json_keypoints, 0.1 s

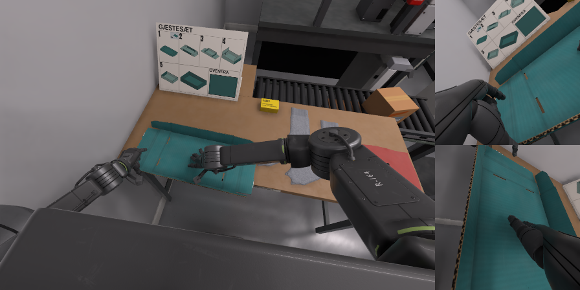R 382 97 809, -16 -18 -97, 66 71 -24, 29, tips 48 87 63, 17 124 76, 4 133 80, -25 110 74, -33 102 73. L 379 342 843, 21 0 -98, -98 -8 -21, 61, tips 13 11 103, 13 -89 104, 5 -37 62, -8 -33 55, -18 -33 50. Base. Head 8 59. Camera 117 12 1474, 51 7 -86, 14 -99 0
{"right": {"points": [400.4, 119.1, 925.6, 365.3, 79.9, 814.9, 397.9, 115.1, 803.2], "thumb": [48.1, 86.7, 62.6], "index": [16.5, 124.5, 76.1], "middle": [3.5, 132.8, 79.9], "ring": [-24.7, 110.2, 74.3], "little": [-33.0, 102.3, 73.1]}, "left": {"points": [354.1, 341.7, 960.5, 339.6, 338.9, 834.7, 418.6, 345.2, 851.6], "thumb": [12.6, 10.8, 102.9], "index": [12.7, -88.9, 103.9], "middle": [5.3, -36.8, 62.0], "ring": [-8.5, -33.3, 55.1], "little": [-18.2, -32.8, 49.9]}, "base": [0.0, 0.0, 0.000], "head": [0.145, 1.027]}

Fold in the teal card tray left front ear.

{"right": {"points": [401.4, 119.0, 922.6, 366.3, 79.9, 812.4, 395.9, 112.2, 800.8], "thumb": [47.8, 86.4, 62.8], "index": [16.4, 124.6, 76.1], "middle": [7.7, 124.6, 89.4], "ring": [-24.8, 110.2, 74.3], "little": [-33.1, 103.3, 72.5]}, "left": {"points": [355.5, 340.8, 960.6, 341.4, 338.4, 834.9, 419.5, 344.4, 851.6], "thumb": [12.5, 10.3, 103.1], "index": [12.9, -88.7, 104.2], "middle": [5.3, -36.8, 62.1], "ring": [-8.5, -33.4, 55.4], "little": [-17.9, -32.9, 49.5]}, "base": [0.0, -0.1, -0.001]}
